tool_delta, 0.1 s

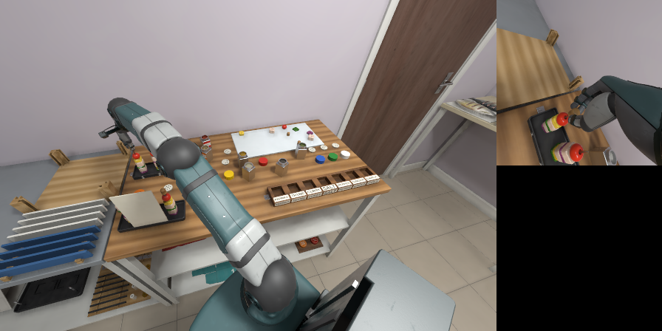R -509 499 638, 0 100 0, -72 0 69, 11, tips 15 33 124, 24 58 125, 6 59 125. Base. Head -42 44. Camera 1521, 0 69 72, 100 0 0

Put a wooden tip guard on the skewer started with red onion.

R500500507500500500489t500506498i499496499m500498500 B500500500
